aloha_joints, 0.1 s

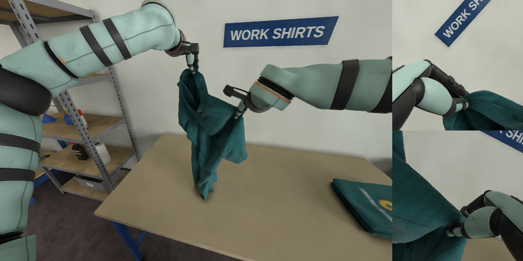R joints 125 41 -93 94 -126 66 -93, 532 63 524, 26 39 -88, 96 -10 24, 0, tips 13 36 106, 19 44 106, 3 39 105. L joints -54 147 91 81 96 -69 67, 569 232 660, 50 -1 -87, -87 0 -50, 0, tips 11 -33 104, 18 -43 106, 3 -48 104. Torso joints 350. Base. Head 22 28. Camera 96 36 706, 80 33 -50, 37 -93 -1
[-0.935, 2.557, 1.584, 1.416, 1.681, -1.205, 1.177, 0.01, 0.011, -0.033, 0.104, 0.018, -0.043, 0.106, 0.003, -0.048, 0.104, 2.182, 0.716, -1.624, 1.639, -2.199, 1.147, -1.624, 0.00, 0.013, 0.036, 0.106, 0.019, 0.044, 0.106, 0.003, 0.039, 0.105, 0.350, 0.000, 0.000, 0.000, 0.383, 0.488]

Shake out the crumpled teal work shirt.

[-0.934, 2.557, 1.585, 1.416, 1.682, -1.206, 1.178, 0.00, 0.018, -0.067, 0.084, 0.015, -0.018, 0.092, 0.004, -0.040, 0.100, 2.169, 0.769, -1.597, 1.609, -2.087, 1.067, -1.839, 0.00, 0.018, 0.075, 0.082, 0.014, 0.017, 0.090, 0.005, 0.027, 0.098, 0.350, 0.000, 0.000, 0.000, 0.383, 0.489]
